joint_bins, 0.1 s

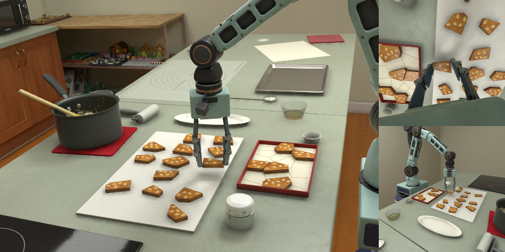R joints -16 15 -15 111 5 53 67, 460 25 62, 1 0 -100, 93 37 1, 55. Torso joints 322. Base. Camera 130 945 574, 36 -85 -39, -93 -36 -8

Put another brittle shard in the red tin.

124 118 128 141 127 125 139 92 128 128 128 128
